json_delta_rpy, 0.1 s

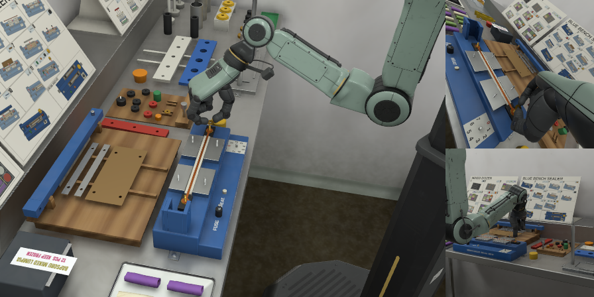R 394 283 94, 0 0 -100, 35 94 0, 3, tips 23 38 129, 24 68 131, 8 54 78, -13 51 69. Base. Camera -379 912 855, 57 -50 -65, -63 -77 4

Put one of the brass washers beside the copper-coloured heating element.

{"arm": {"grip": 0.00, "middle": {"middle_x": 0.0, "middle_y": -0.6, "middle_z": 2.0}, "ring": {"ring_x": 0.0, "ring_y": -0.5, "ring_z": 1.5}}}
